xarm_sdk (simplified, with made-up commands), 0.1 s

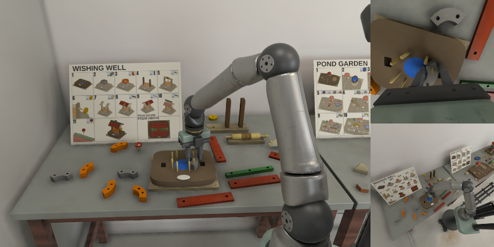R 459 -248 954, 1 0 -100, -66 -75 -1, 36. Camera 71 585 1611, 40 -78 -48, -89 -45 -1
arm.set_servo_cartesian([459.3, -248.0, 954.0, -179.7, -0.6, -41.4])
arm.set_gripper_position(279)

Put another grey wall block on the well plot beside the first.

arm.set_servo_cartesian([459.3, -248.0, 958.0, -179.6, -0.6, -41.4])
